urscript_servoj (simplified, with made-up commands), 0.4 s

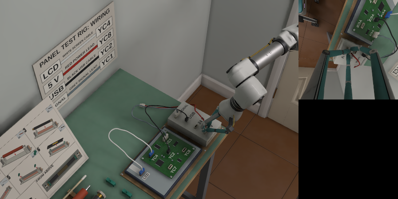R joints 55 65 -77 131 -135 74 -98, 414 -194 80, 40 5 -92, 90 -22 38, 7, tips 0 1 197, 12 7 199, -12 7 199. Torso joints 479. Base. Camera 172 761 1437, 29 -56 -78, -89 -46 0
servoj([0.9526, 1.1285, -1.3361, 2.2881, -2.3482, 1.2905, -1.7174])
rq_move(245)
set_thumb([0.000, 0.001, 0.197])
set_index([0.012, 0.007, 0.199])
set_middle([-0.012, 0.007, 0.199])
set_torso([0.479])
set_base([0.000, 0.000, 0.0000])

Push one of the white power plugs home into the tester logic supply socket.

servoj([0.9507, 1.1261, -1.3371, 2.2865, -2.3515, 1.2902, -1.7160])
rq_move(224)
set_thumb([0.000, 0.006, 0.195])
set_index([-0.023, -0.002, 0.183])
set_middle([0.022, -0.001, 0.183])
